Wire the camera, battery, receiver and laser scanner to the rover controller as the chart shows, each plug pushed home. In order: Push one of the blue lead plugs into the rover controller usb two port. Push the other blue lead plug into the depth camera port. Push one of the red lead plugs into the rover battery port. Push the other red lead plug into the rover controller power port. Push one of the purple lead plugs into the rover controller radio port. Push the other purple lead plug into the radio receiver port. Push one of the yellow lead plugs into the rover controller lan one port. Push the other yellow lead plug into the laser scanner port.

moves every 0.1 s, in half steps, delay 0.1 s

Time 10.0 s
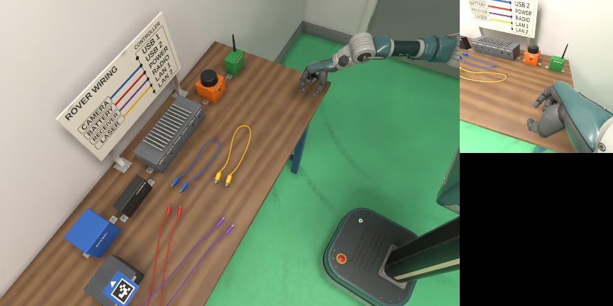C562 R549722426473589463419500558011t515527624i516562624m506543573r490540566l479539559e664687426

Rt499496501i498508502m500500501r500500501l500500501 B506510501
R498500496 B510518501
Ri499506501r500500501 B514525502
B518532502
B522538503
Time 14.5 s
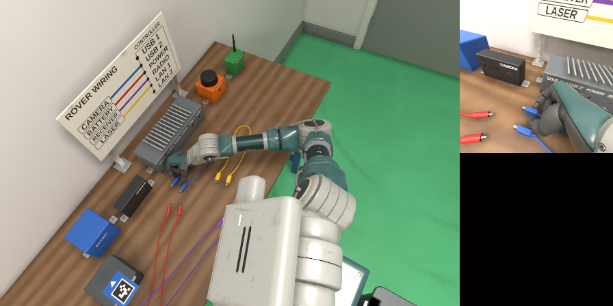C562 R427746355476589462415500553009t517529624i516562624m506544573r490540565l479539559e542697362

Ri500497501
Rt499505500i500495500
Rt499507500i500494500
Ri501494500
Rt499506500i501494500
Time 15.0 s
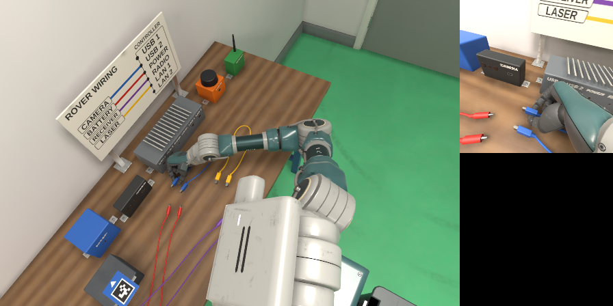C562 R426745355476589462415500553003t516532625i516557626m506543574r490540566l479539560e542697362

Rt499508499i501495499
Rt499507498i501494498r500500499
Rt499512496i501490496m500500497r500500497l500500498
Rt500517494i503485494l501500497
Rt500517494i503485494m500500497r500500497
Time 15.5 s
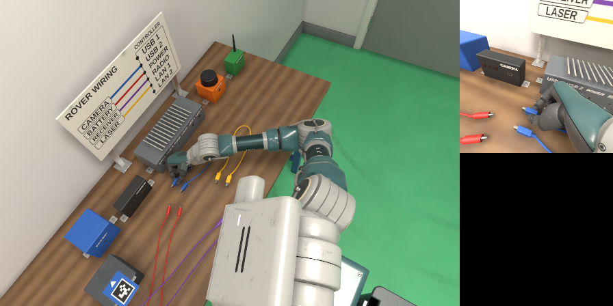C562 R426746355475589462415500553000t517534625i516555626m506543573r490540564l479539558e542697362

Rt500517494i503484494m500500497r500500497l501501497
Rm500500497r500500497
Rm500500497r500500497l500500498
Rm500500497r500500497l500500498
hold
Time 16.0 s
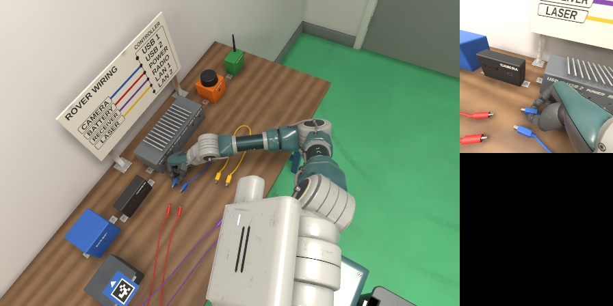C562 R426746355475589462416500553000t517536625i520555626m506544568r491540560l479540554e542697362

R500500497t501517494i500482492m500500497r499501497l500501498
R501490499t501518494i500481492m500500497l500501498
R503476497500502500500t502519493i499480491
R503456497499504499500t503514496i497485494m500501498r500501499l500501499
R504446498494506495500t504509497i498490496r500502499
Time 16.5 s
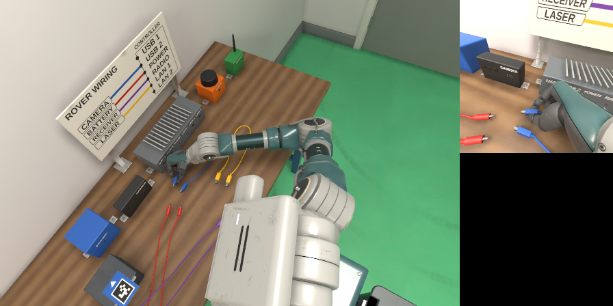C562 R427743355475589462416500554000t515536625i518555626m506544564r490541557l478541552e542696363

R509454508487518485500
R513470515477532475500t503510497i501491497
R516480518469540471500m500500501
R518484519468542470500t501512497i501490497
R519484521467540471500t501513496i502488496
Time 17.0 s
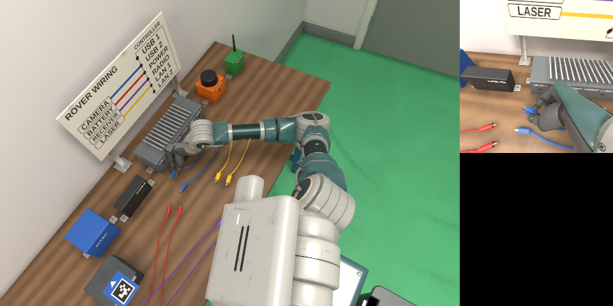C562 R430733358480585451435526571000t518535625i516555626m506545563r490543556l478542551e539693366

R522486520465540476500t501514496i503485495e487498502
R522486520462542479500t501515495i503483494m500500499
R523488519460542482500t501513495i502485494
R522486520460540484500t500512496i501487495
R523486519457540487500t500510497i501491496
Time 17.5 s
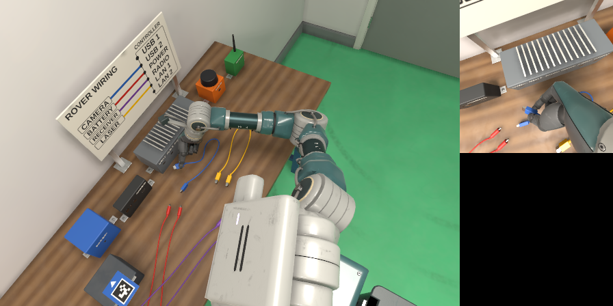C562 R435729364473569433473562574000t518535625i516554626m506545563r490543556l478542551e537692367

R523488519456542492500
R525490518457542496500m500500501
R522496515458540499500i502490497
R515504511456540503500
R507516510456542506500
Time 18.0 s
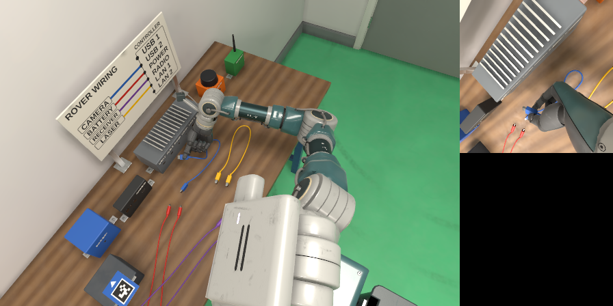C562 R440726368448542426502588548000t517535625i516556626m506545564r490543556l478542551e543691366

R503524506458542510500e527534471
R499530501458542513500
R496532499459540514500
R497528500466534512500
R499520499475526509500
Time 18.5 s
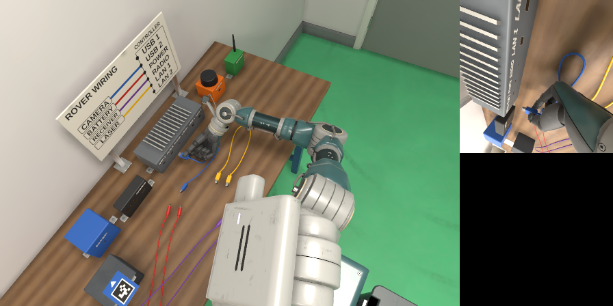C562 R439732370419509442504599510000t517535625i517555626m506545564r490543556l478542551e550699358

R499510499487514505500
hold
hold
hold
R487510499506500497500
R476520502510500495500
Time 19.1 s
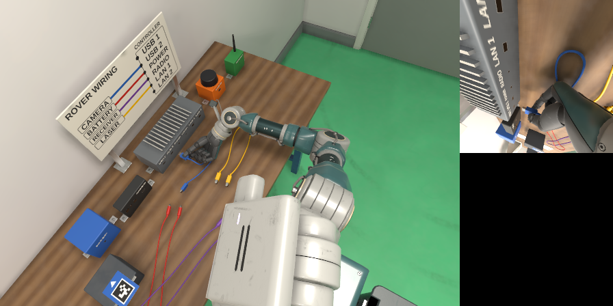C562 R438734371414502449501600501000t517535625i517555626m506545564r490543556l478542551e552703355

R473520505508500494500
R480514503507500496500
R487508505
R492502503
R492498503
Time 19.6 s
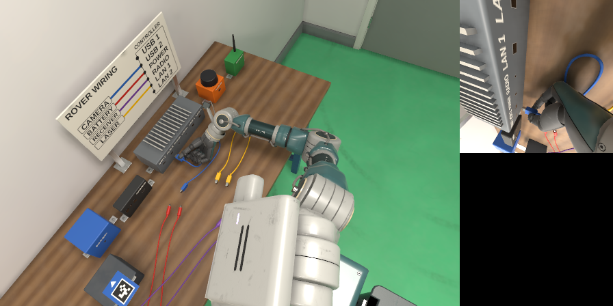C562 R433739372414508449505600507000t517535625i517555626m506545564r490543556l478542551e546704356

R490498502
hold
hold
hold
hold
hold
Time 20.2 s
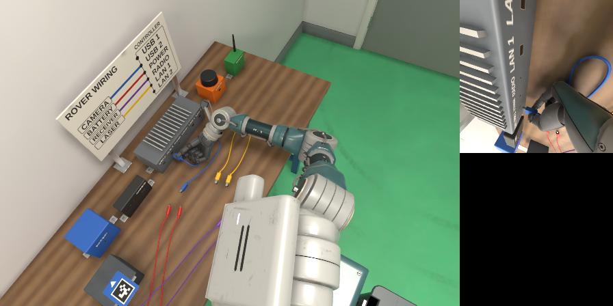C562 R431739373414508449505600508000t517535625i517555626m506545564r490543556l478542551e544704356

R501500499
R500500500
R500498500
Rt501509498i501489496r500500501
hold
hold
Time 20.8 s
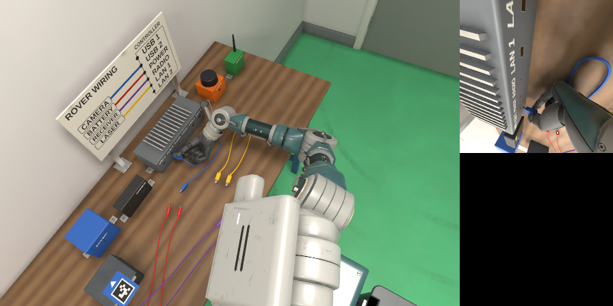C562 R431739374414508449505600508000t517535625i516555626m506545564r490543556l478542551e544704356

hold
R499498499
R496498499
R493498499
R493498502
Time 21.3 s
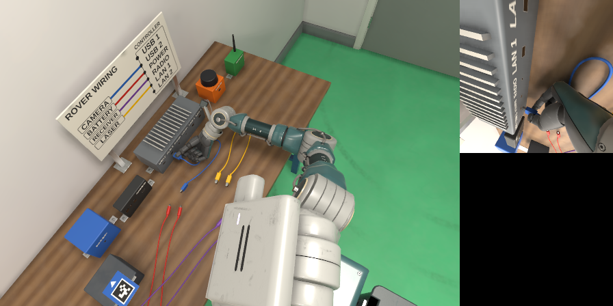C562 R430739374414508449505600508000t517535625i516555626m506545564r490543557l478542551e543704356

R493498502
R493498502
Rt501511496i502489496
Rt502513496i502487496r500500499
Rt502514496i502486495m500500499
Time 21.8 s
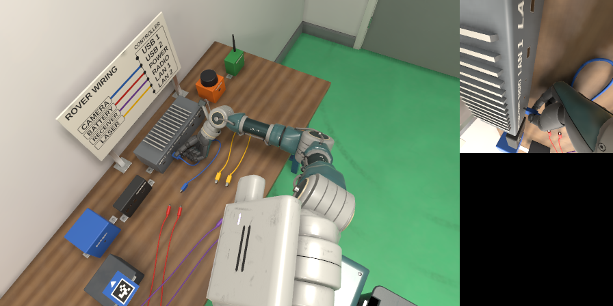C562 R429739375414508449505600508000t516535625i516555626m506545564r490543557l478542551e541704356

Rt503515495i503483494
R499496499t503520493i504479491
R496494502t504528488i506471485
R494492503t504529487
R492492503i506471485
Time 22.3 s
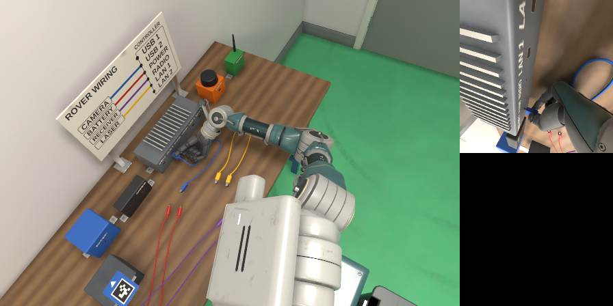C562 R429739375414508449505600508000t516536625i516554626m506545563r490543556l478542551e541704357

R489492506t505529487
hold
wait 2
R489492503
R487492505
R485492508
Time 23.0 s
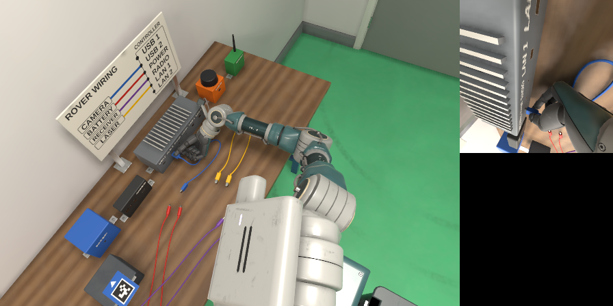C562 R428739375415509449506600507000t515537624i516555626m506545563r490543556l478542551e540704357

R483490506
Rt507527488
hold
hold
R485490508
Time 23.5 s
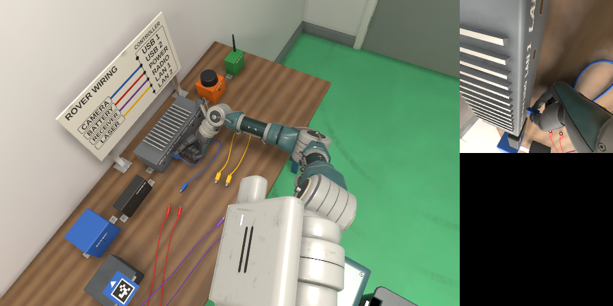C562 R428739376415509448506600507000t514537624i516555626m506545563r490543556l478542551e539704357

R483490506
hold
Rt509527488
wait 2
R493494502
R499494499
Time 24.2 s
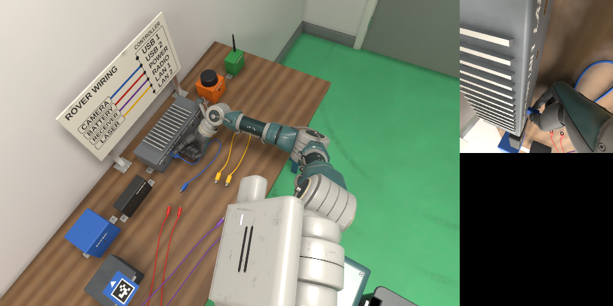C562 R427738376415509448506600507000t514537624i516556626m506545563r490543556l478542551e538704357

R503496497
R505498494
R505498494
Rt505521492i505477489
Rt501507498i501492497
